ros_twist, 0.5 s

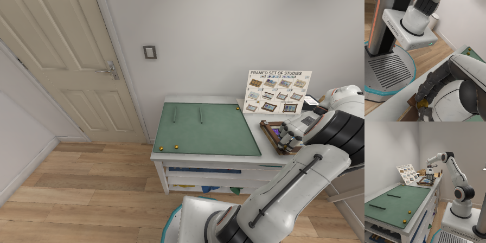R 451 -327 66, -3 -1 -100, -48 88 1, 8, tips 14 51 175, 34 76 177, 8 84 178, -14 58 83, -30 57 75. Base. Camera 21 166 609, 70 10 -71, 15 -99 0

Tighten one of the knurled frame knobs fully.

twist: {linear: {x: 0.001, y: -0.001, z: 0.000}, angular: {x: 0.01, y: 0.00, z: -0.04}}
gripper: {position: 0.000}
thumb: {thumb_x: 0.005, thumb_y: 0.004, thumb_z: -0.002}
index: {index_x: 0.000, index_y: -0.002, index_z: 0.000}
middle: {middle_x: 0.000, middle_y: -0.002, middle_z: -0.001}
ring: {ring_x: 0.001, ring_y: 0.004, ring_z: -0.004}
little: {little_x: -0.001, little_y: 0.003, little_z: -0.006}
cmd_vel: {linear: {x: 0.000, y: 0.000}, angular: {z: 0.000}}
